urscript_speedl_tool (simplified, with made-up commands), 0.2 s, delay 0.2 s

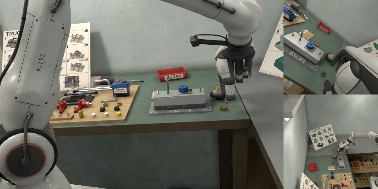R 221 349 876, 0 100 3, 13 -3 99, 41, tips 22 27 165, 21 119 178, 9 61 106, -14 57 94, -30 55 85. Base. Camera 400, -4 34 94, 99 11 0

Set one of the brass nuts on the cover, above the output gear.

speedl(in_tool([0.002, 0.001, 0.033, 0.00, 0.00, 0.00]), a=5)
rq_move(200)
set_thumb([0.004, 0.042, 0.001])
set_index([-0.001, 0.010, -0.001])
set_middle([0.000, 0.000, 0.000])
set_ring([0.000, 0.000, 0.000])
set_little([0.000, 0.000, 0.000])
set_base([0.000, 0.000, 0.00])
